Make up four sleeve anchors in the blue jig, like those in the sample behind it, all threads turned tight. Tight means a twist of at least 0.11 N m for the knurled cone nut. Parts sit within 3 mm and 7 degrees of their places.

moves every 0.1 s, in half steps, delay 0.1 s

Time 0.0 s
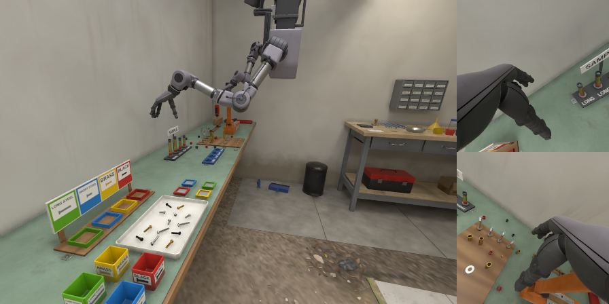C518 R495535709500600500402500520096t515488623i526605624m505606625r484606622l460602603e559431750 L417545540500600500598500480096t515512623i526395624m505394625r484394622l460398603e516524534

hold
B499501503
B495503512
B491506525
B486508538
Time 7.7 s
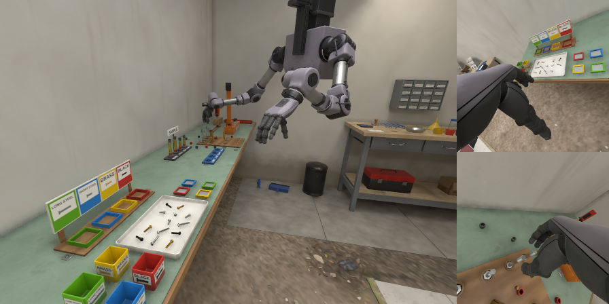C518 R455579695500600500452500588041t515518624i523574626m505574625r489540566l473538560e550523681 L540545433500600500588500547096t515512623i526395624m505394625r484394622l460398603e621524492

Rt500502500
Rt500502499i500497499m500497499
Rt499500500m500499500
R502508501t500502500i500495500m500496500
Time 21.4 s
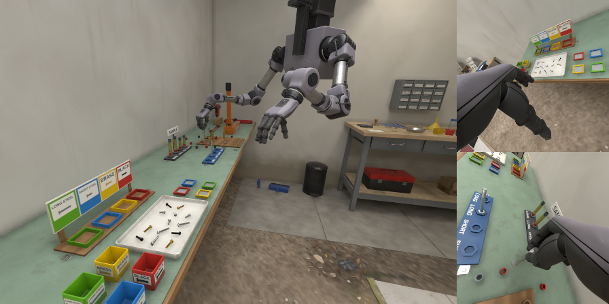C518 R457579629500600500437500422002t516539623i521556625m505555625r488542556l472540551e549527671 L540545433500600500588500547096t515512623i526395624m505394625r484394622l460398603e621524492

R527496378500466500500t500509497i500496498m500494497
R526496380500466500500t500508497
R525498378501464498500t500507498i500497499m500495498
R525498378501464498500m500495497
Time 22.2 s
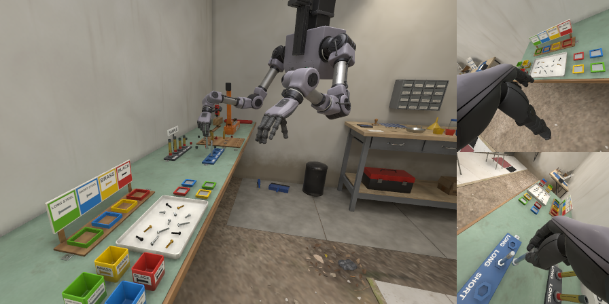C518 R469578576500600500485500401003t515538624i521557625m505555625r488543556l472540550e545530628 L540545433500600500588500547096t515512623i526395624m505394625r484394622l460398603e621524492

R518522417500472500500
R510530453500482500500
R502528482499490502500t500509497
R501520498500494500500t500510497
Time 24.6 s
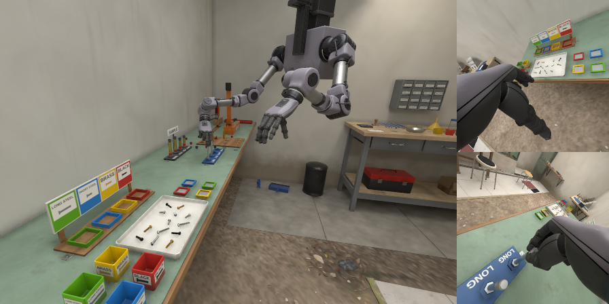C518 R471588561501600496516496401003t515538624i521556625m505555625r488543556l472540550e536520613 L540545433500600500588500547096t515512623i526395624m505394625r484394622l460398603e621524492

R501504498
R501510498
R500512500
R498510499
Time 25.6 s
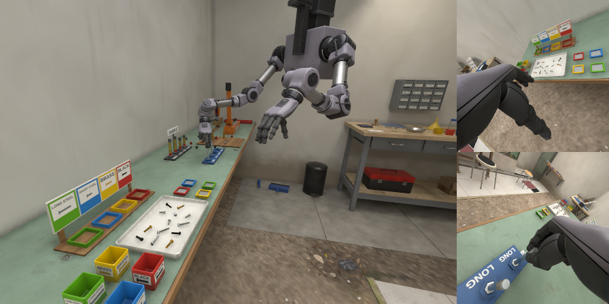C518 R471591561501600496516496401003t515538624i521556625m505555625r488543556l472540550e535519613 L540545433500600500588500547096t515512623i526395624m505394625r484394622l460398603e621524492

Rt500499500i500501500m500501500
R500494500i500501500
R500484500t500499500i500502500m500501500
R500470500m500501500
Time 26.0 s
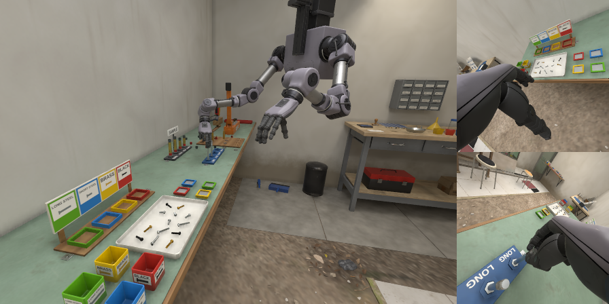C518 R471590561501600496516496401007t515535624i521558625m505557625r488543556l472540550e535519613 L540545433500600500588500547096t515512623i526395624m505394625r484394622l460398603e621524492

R499450502500508500500t500495500i500505500m500505500
R499438510500520500500t500491500i501508500m500510500r500498504l500499504
R494446542500538500500t500489500i501511500m500512500r500499505l500499505
R489466575501552498500r500499505l500499504
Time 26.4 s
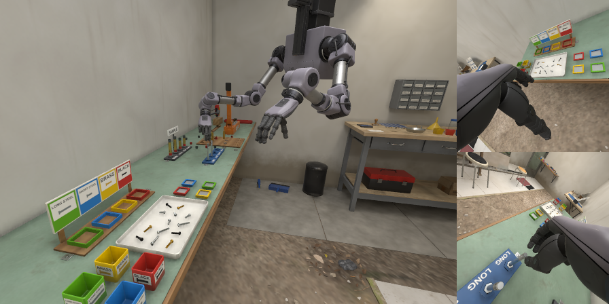C518 R471579563500600496506496400020t515529624i522564625m505564625r488542558l472540552e540524615 L540545433500600500588500547096t515512623i526395624m505394625r484394622l460398603e621524492

R486486595501560498500r500499505l500499504
R483500604500562500500r500499504l500499504
R483506604502562501500r500499504l500499504
R483508606503562499500l500499502
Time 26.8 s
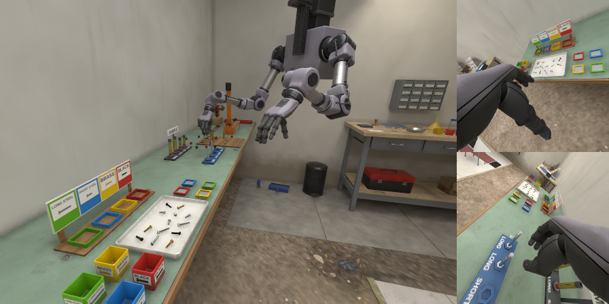C518 R468576583499600496462496408032t515523624i523571625m505570625r489541564l473538558e550533631 L540545433500600500588500547096t515512623i526395624m505394625r484394622l460398603e621524492

R484506602500562500500
R483506606500562500500
R484506602502560501500
R481506604503562499500
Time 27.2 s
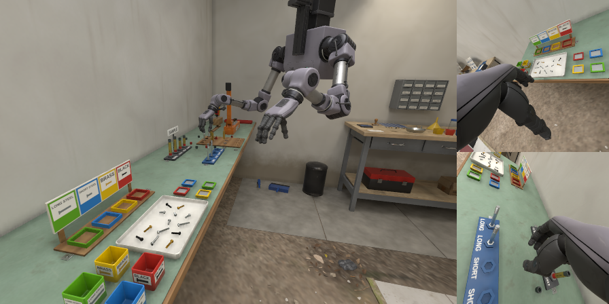C518 R464577606498600497425497434032t515523624i523571625m505570625r489540566l473538559e558537647 L540545433500600500588500547096t515512623i526395624m505394625r484394622l460398603e621524492

R484508602501562498500
R484508602502562501500
R483506604502562501500
R482506602501562498500
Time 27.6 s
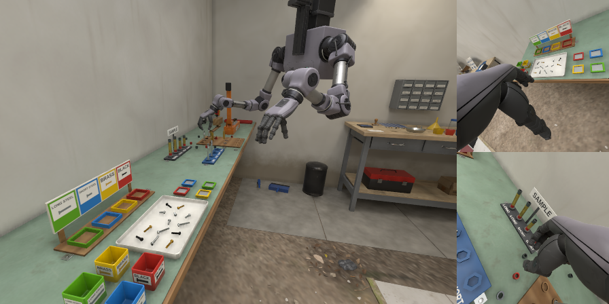C518 R461579628498600499403498475032t515523624i523571625m505570625r489540566l473538559e562536660 L540545433500600500588500547096t515512623i526395624m505394625r484394622l460398603e621524492

R482506602501562498500
R483508604503564499500
R483508604503562499500
R482508602501562498500
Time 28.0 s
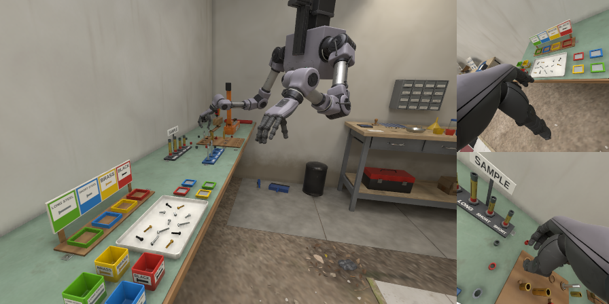C518 R457580651499600499402499522032t515523624i523571625m505570625r489540566l473538559e561533669 L540545433500600500588500547096t515512623i526395624m505394625r484394622l460398603e621524492

R481506604501562498500
R484508602501562498500
R488520585501556498500
R491534563503548499500
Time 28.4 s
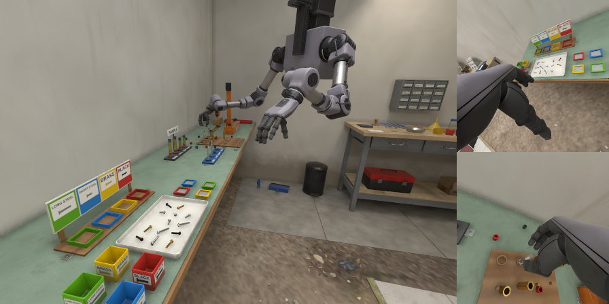C518 R453581673499600499421500562032t515523624i523571625m505570625r489540566l473538559e555529673 L540545433500600500588500547096t515512623i526395624m505394625r484394622l460398603e621524492

R495536534503534499500
R498530512501520498500
R499520502500510500500
R500512500500504500500
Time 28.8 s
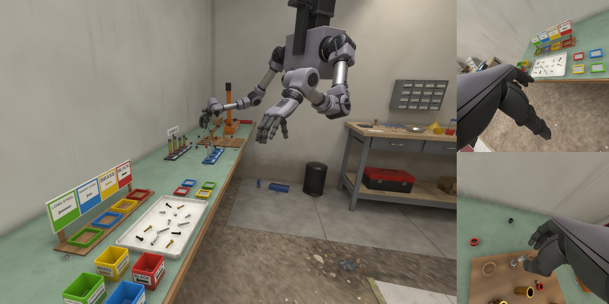C518 R452588679500600500437500578032t515523624i523571625m505570625r489540566l473538559e550529669 L540545433500600500588500547096t515512623i526395624m505394625r484394622l460398603e621524492

hold
hold
hold
R503508499t500502501i500498501m500496500
R504518499t500504501i500497501m500495500
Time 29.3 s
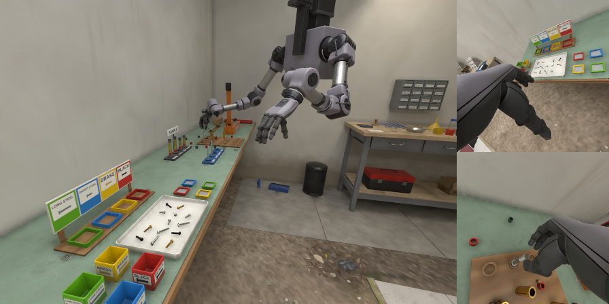C518 R452589679500600500438500578032t515523624i523571625m505570625r489540566l473538559e549529668 L540545433500600500588500547096t515512623i526395624m505394625r484394622l460398603e621524492

R504534499t500504500i500495500m500495500
R503542499t500506500i499493500m500495500
R501534498t500506500i499493500m500495500
R500524500i499494500m500495500
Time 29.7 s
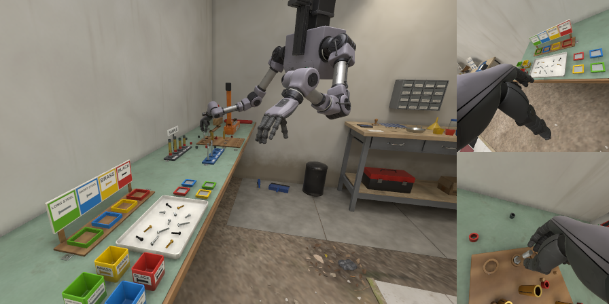C518 R453595679500600500438500578022t515528624i522565626m505564626r489540566l473538559e549530665 L540545433500600500588500547096t515512623i526395624m505394625r484394622l460398603e621524492

Rt500505500i499493500m500494500
R500504500t500505500
Rt500502499i500498499m500499499
Rt501507498i500495498m500497498r500500499
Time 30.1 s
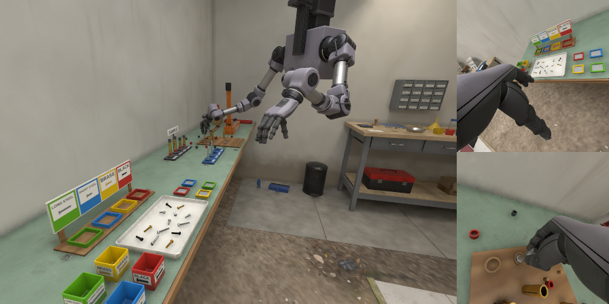C518 R453599679500600500438500578008t515534625i521557626m505557626r489540566l473538559e548530663 L540545433500600500588500547096t515512623i526395624m505394625r484394622l460398603e621524492

Rt500503500i500499499m500499500r500499500
Rt500504499i500497499m500499500
Rt501509497i499494498m500497499r500500498l500500498
Rt502511496i499493498m500496498r500500497
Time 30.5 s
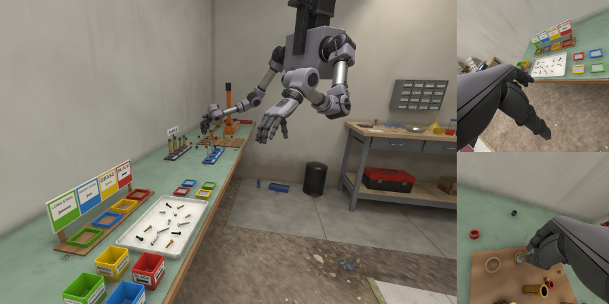C518 R453599679500600500438500578006t515536625i521557625m505556625r489540566l473538559e548530663 L540545433500600500588500547096t515512623i526395624m505394625r484394622l460398603e621524492

R500496500t501508497r500500497l500500497
R500486500r500500497
R500474500502498501500t501507498m500498499r500500497l500500498
R501458496501488498500r500500497l500500498
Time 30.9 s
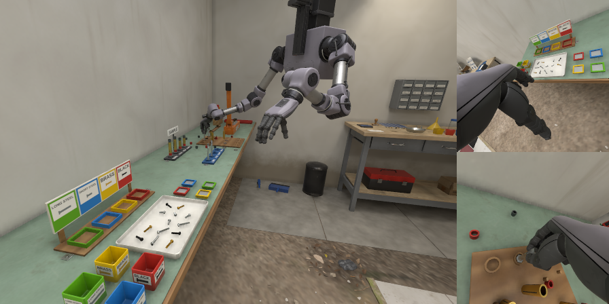C518 R453597679500600500438500578004t514537624i521556625m505555624r489540562l473538556e549530664 L540545433500600500588500547096t515512623i526395624m505394625r484394622l460398603e621524492

R504450482501472498500t502508498r500501497l500500498
R514458454500456500500t502509497m500498499r500501497l500501498
R526472424500444500500t502510497i499493498m500497499l500501498
R532488407498440499500r500501498l500501498
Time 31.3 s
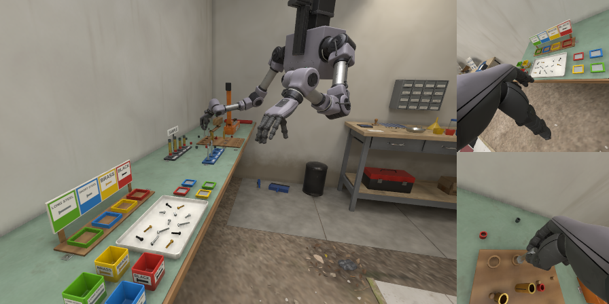C518 R454588675500600501424499565004t515537624i521556625m505555624r488541558l473538554e554530670 L540545433500600500588500547096t515512623i526395624m505394625r484394622l460398603e621524492

R529494402498438499500t502509497l500501498
R529496402498438499500t502508498i500494498m500498499r500501499
R533498399498436499500t501506498r500502499l500501499
R533500399498436499500i500495498m500499499
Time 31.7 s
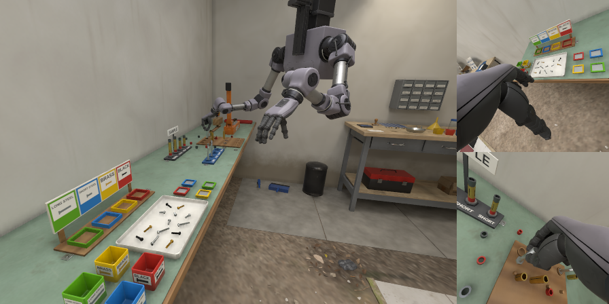C518 R461586654500600501403500525003t515537624i521556626m505555624r488542556l472539551e563534670 L540545433500600500588500547096t515512623i526395624m505394625r484394622l460398603e621524492

R530498400498436499500t501505498
R530498400498436499500t501505499m500499500r500499501l500500501
R530498400498436499500t502507498i500494498
R531498398498436499500t502510497i499493497m500498499
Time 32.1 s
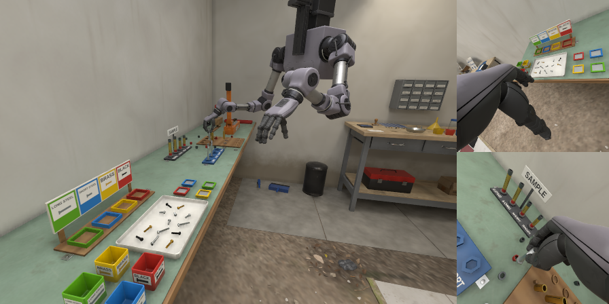C518 R467586635500600501401500483004t515536624i521556626m505555624r488543556l472540551e568537664 L540545433500600500588500547096t515512623i526395624m505394625r484394622l460398603e621524492

R530498400498438499500t502509497l500500499
R530498400498438499500t501508498i500494498r500501499
R529500404498438499500
R524512417498444499500t501509497i499493498
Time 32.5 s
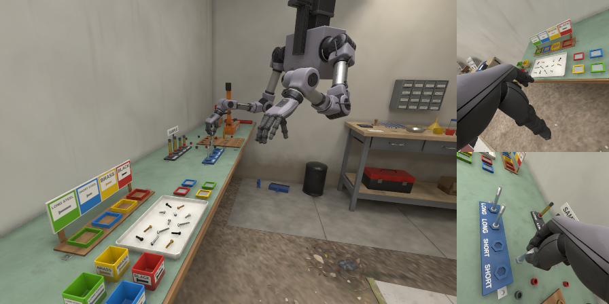C518 R474585611500600501423500436003t515537624i521556625m505555624r488542556l472540551e568539654 L540545433500600500588500547096t515512623i526395624m505394625r484394622l460398603e621524492

R520528437498454499500
R513532462499466497500t502507498i499494498l500501500
R505526485501478498500t502506498
R499516497500490500500m500499500
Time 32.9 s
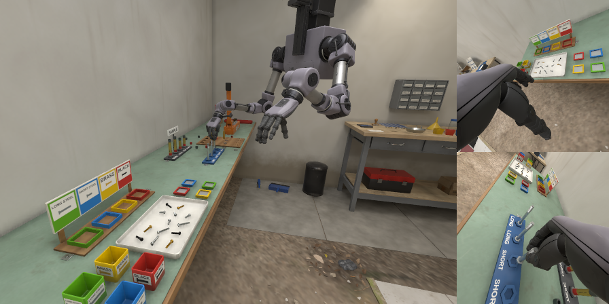C518 R479590598500600500450500413003t514537624i521556626m505555624r488543556l472540551e565539645 L540545433500600500588500547096t515512623i526395624m505394625r484394622l460398603e621524492

R500508500t501505499i500495498
R500504500t501504499m500501500r500499502l500499501
Rl500499502
Ri500496499r500499502
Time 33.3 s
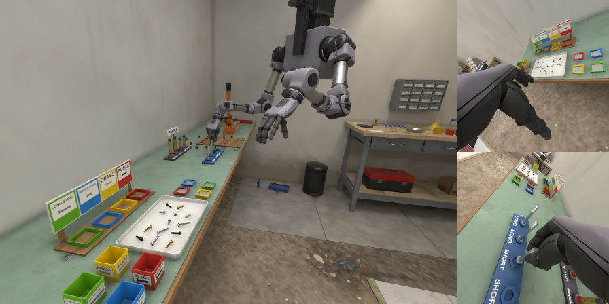C518 R479592597500600500454500411004t515536624i521556625m505555625r488543556l472540551e564539645 L540545433500600500588500547096t515512623i526395624m505394625r484394622l460398603e621524492

Rm500499500
R500500500t501506498i500495498
R500506500498502499500
R502512501496504501500t501505498
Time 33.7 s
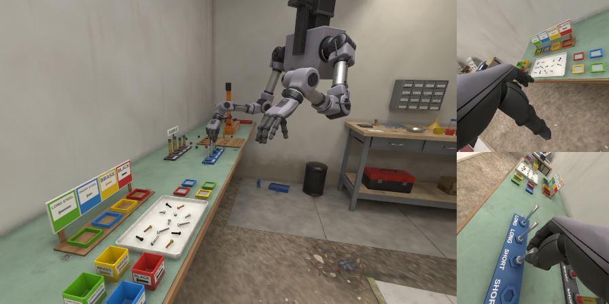C518 R479592597500600500454500411004t515536624i521556626m505555625r488542558l472540553e564539644 L540545433500600500588500547096t515512623i526395624m505394625r484394622l460398603e621524492

R502514501496506501500t501505499
R502514501497506501500t501506498m500498499
R500508500t502509498i499494498m500497499r500501499l500500499
Rt502510497i499493498
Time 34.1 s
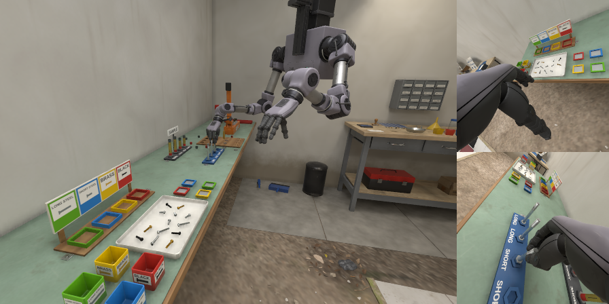C518 R479595597500600498451498413004t515536624i521556625m505555625r488542558l472540553e565539645 L540545433500600500588500547096t515512623i526395624m505394625r484394622l460398603e621524492

Rt502511497m500497499r500501498
Rt501509497l500501499
R500500500t501507498i500494498m500499499
R500504500t501505498i500495498
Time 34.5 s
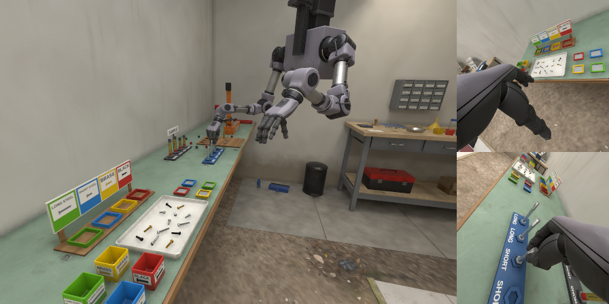C518 R479596597499600498450498413003t515537624i521556626m505555625r488543556l472540552e565539645 L540545433500600500588500547096t515512623i526395624m505394625r484394622l460398603e621524492

R498510499t501504499r500499501l500499500
R498512499m500499500l500499501
R501510498t502507498i500494498
Rt502508497
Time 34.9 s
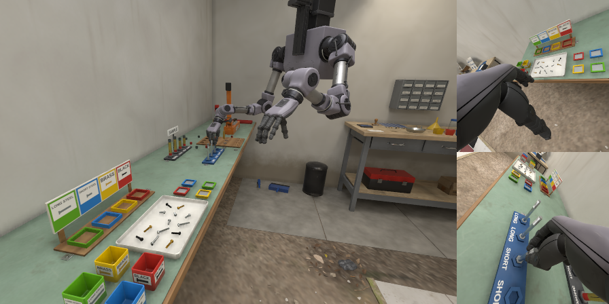C518 R479597597499600498451498413004t515536624i521556625m505555624r488542557l472540551e565539645 L540545433500600500588500547096t515512623i526395624m505394625r484394622l460398603e621524492

R500502500t502508498m500499499l500500499
Rt501507498r500501499
Rm500498499
Rt501506498i500495498m500499499
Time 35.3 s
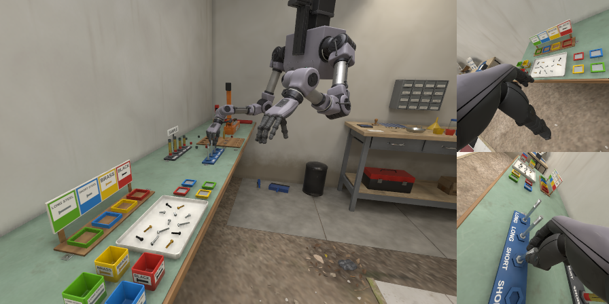C518 R479598597499600498450498413004t515537624i521556625m505555624r488542557l472540551e565539644 L540545433500600500588500547096t515512623i526395624m505394625r484394622l460398603e621524492

Rt500502500i500498500m500499500r500499500
R500498500t500499500i500501500m500501500r500499501
hold
R500494500t500499500i500501500m500501500
R500484500i500501500m500502500
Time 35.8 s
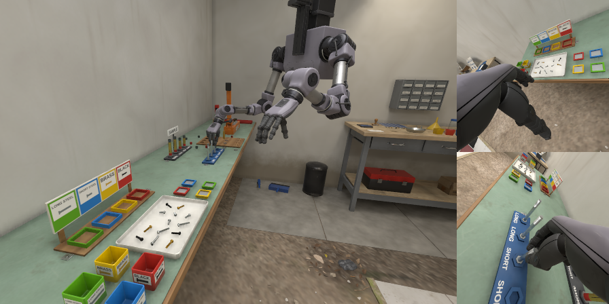C518 R479598597499600498451498413006t514535624i521557626m505556624r488542557l472540551e565539645 L540545433500600500588500547096t515512623i526395624m505394625r484394622l460398603e621524492

R500470500498502499500t500497500i500503500m500503500
R499450504498506499500t501494500i501507500m500507501r500499503l500499503
R498436512501512498500t501490500i501510500m500510501r500499505l500499504
R493442546503524499500t500491500i501510500m500510501r500498506l500499505
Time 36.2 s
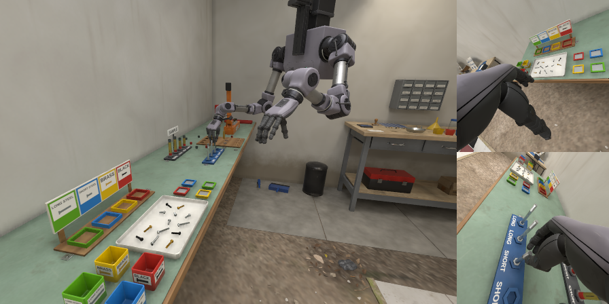C518 R479591597499600497449497414013t515532624i522561626m505560625r488542558l472539552e566539646 L540545433500600500588500547096t515512623i526395624m505394625r484394622l460398603e621524492

R487460582502536501500m500507500r500499505l500499505
R481480610500544500500r500499504l500499504
R479494622501546498500
R477500621500546500500
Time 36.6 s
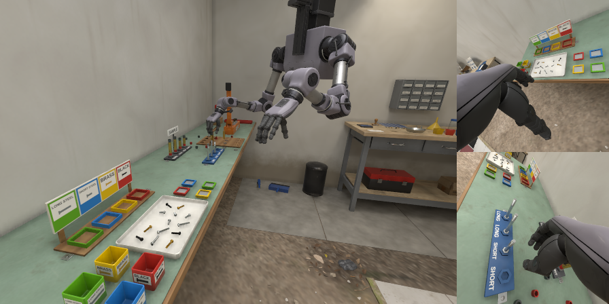C518 R476582613499600498429498429032t515524624i523571626m505570625r489540564l473538558e568538660 L540545433500600500588500547096t515512623i526395624m505394625r484394622l460398603e621524492

R477500621500546500500l500500501
R479500622503546499500
R479500624502548501500
R480500620500546500500
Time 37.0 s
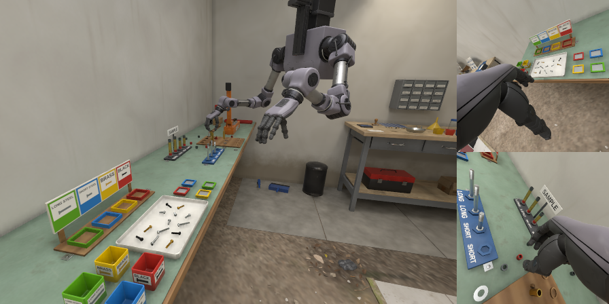C518 R472582636500600498411499454032t515523624i523571626m505570625r489540565l473538559e569530681 L540545433500600500588500547096t515512623i526395624m505394625r484394622l460398603e621524492

R480500624500546500500
R478498626502548501500
R479500622503546499500r500500501
R480500620501546498500
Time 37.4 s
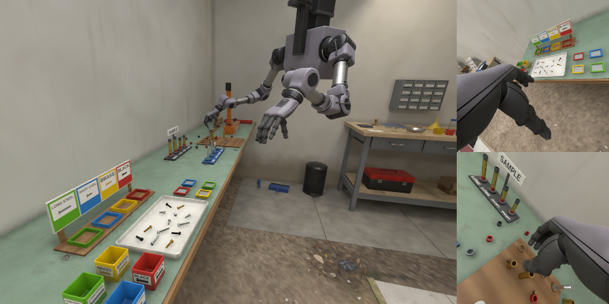C518 R467582667499600499400499491032t515523624i523571626m505570625r489540565l473538560e568519697 L540545433500600500588500547096t515512623i526395624m505394625r484394622l460398603e621524492

R479500624500548500500
R477500623502548501500
R481502618503546499500
R483514600503540499500
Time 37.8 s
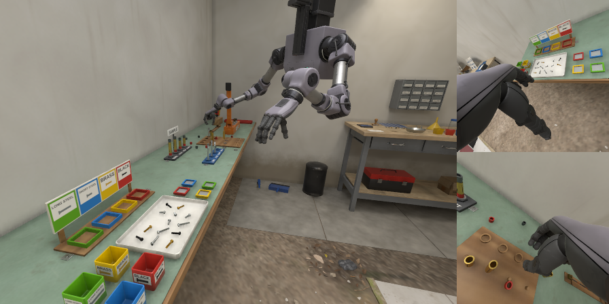C518 R462581693500600499403500526032t515523624i523571626m505570625r489540566l473538560e564510704 L540545433500600500588500547096t515512623i526395624m505394625r484394622l460398603e621524492

R486526578500534500500
R494534542500524500500
R499530515502514501500
R501522503502508501500
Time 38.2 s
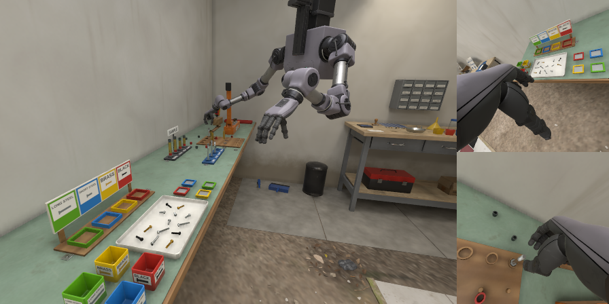C518 R459586711500600499413501549032t515523624i523571626m505570625r489540566l473538560e559512701 L540545433500600500588500547096t515512623i526395624m505394625r484394622l460398603e621524492

R501512498
R498504499
hold
hold
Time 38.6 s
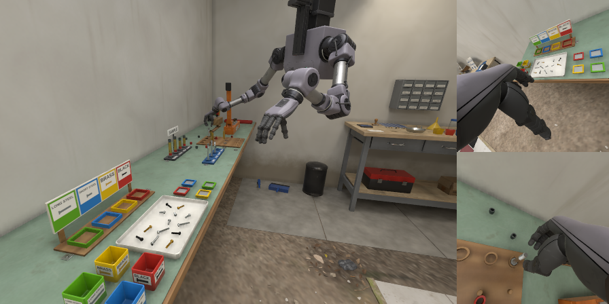C518 R459589711500600500415500552032t515523624i523571626m505570625r489540566l473538560e559515698 L540545433500600500588500547096t515512623i526395624m505394625r484394622l460398603e621524492

hold
hold
R501518498t500502500i500497500m500498500
R501536498501502498500t500505500i499494500m500495500
R501546498
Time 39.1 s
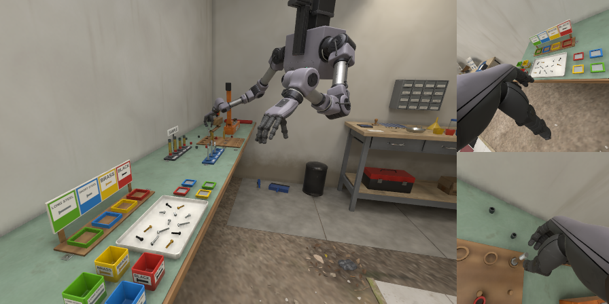C518 R459591711500600500415500552030t515524624i522569626m505569625r489540566l473538560e559516696 L540545433500600500588500547096t515512623i526395624m505394625r484394622l460398603e621524492

R498540499t500505500i499494500m500495500
R500524500t500504500i499494500m500495500
Rt500504500i499494500m500495500
Rt500504500i499494500m500495500
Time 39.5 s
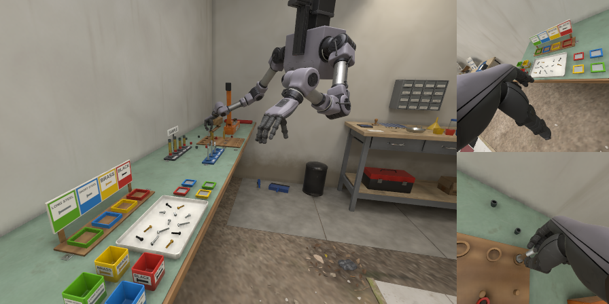C518 R459598711501600500415501553017t515530624i522561626m505562625r489540566l473538560e556520690 L540545433500600500588500547096t515512623i526395624m505394625r484394622l460398603e621524492

Rt500504500m500495500
Rt500504500m500496500
Rt500504500
Rt501506498i500494498m500497498r500500499l500500499
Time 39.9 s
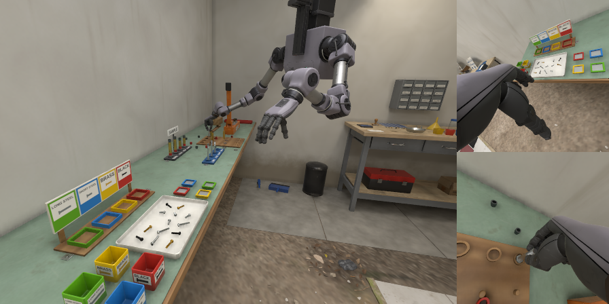C518 R459598711501600500415500553007t515534624i521557626m505557625r489540566l473538560e556520690 L540545433500600500588500547096t515512623i526395624m505394625r484394622l460398603e621524492

Rt501509497i499492498m500496498r500500497l500500497
Rt501505498i499494498m500498499
Rt501506498i499494498m500498500r500500497l500500497
R500498500t501508498i499493498r500500497l500500498
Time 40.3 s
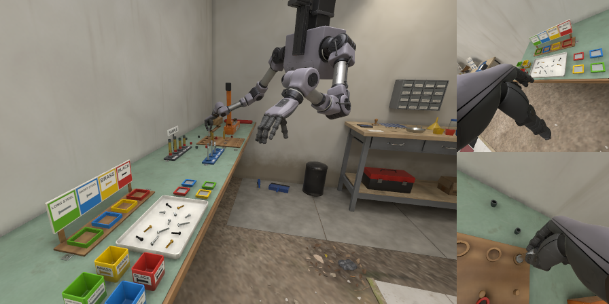C518 R459598711501600500415500553004t515536624i521555626m505555624r489540564l473538557e556520690 L540545433500600500588500547096t515512623i526395624m505394625r484394622l460398603e621524492

R500488500t501508498i500494498r500500497l500500498
R500474500r500500497l500500498
R498458495t501506498i500495498m500499499r500501497l500501498
R496448482t501504499
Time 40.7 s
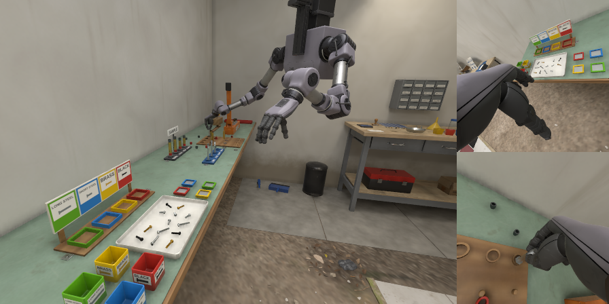C518 R459594711501600500415500553004t515536624i521555626m505555625r489540560l473538554e557519692 L540545433500600500588500547096t515512623i526395624m505394625r484394622l460398603e621524492

R491456446i500496499r500502499l500501499
R487474409l500501500
R482488382t501506498
R483494378500502500500t501505498m500500501
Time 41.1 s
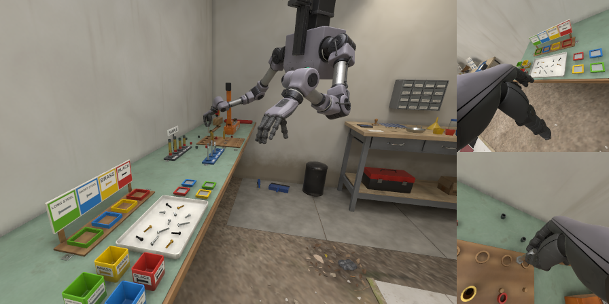C518 R457586696500600500415500553005t515535624i521555626m505555624r488542558l473539553e559519693 L540545433500600500588500547096t515512623i526395624m505394625r484394622l460398603e621524492

R487496377t501504499r500500501
R494498375t501504499m500499500
R504498377t501505499i500495498m500499499
R515498376498502499500t501504499
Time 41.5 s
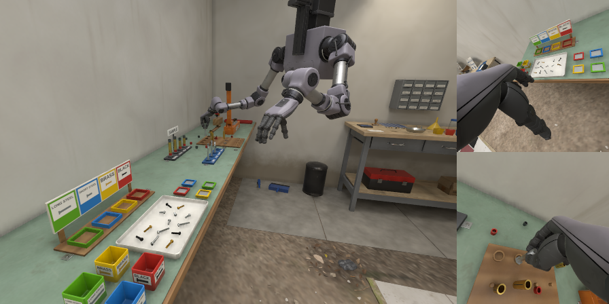C518 R455586670500600501416500554005t515535624i521555626m505555625r488542559l472539553e557529675 L540545433500600500588500547096t515512623i526395624m505394625r484394622l460398603e621524492

R531498379l500500501
R544498384t501505499i500496499
R557498389500500500500t501506499
R566498394t501506498i500495498l500500499
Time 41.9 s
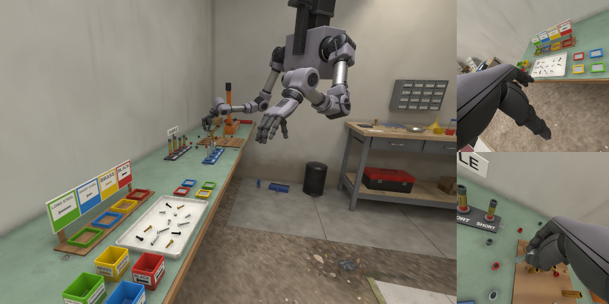C518 R461585647500600500416500555005t515535624i521555626m505555625r488542559l472539554e561537656 L540545433500600500588500547096t515512623i526395624m505394625r484394622l460398603e621524492

R569498397500502500500r500500499
R567500403t501503499i500496499
R561512415t501504499i500496499r500499500l500500501
R547526438t501507498i500494498m500498499l500500501
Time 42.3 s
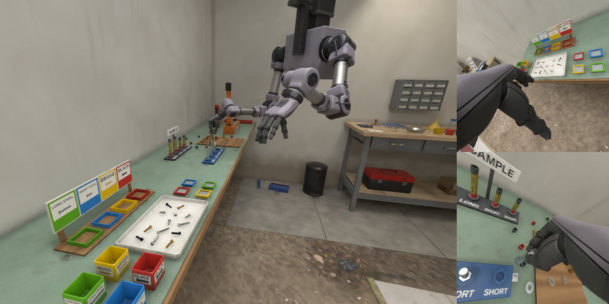C518 R477585622500600500417500556005t515535624i521555626m505555625r488542558l472539553e574541637 L540545433500600500588500547096t515512623i526395624m505394625r484394622l460398603e621524492

R527532465r500500499l500500499
R509528486r500501499
R501520498
R500510500
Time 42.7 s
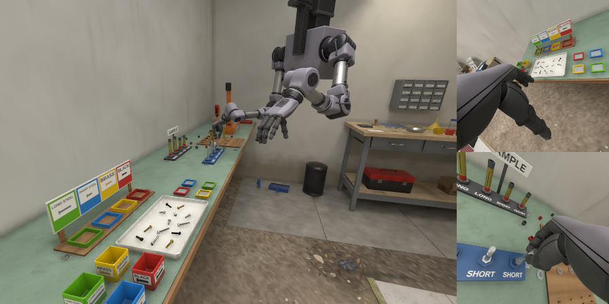C518 R482591615500600500417500556004t515535624i521555626m505555624r488542558l472539553e580541630 L540545433500600500588500547096t515512623i526395624m505394625r484394622l460398603e621524492

hold
hold
hold
R500506500501504503500
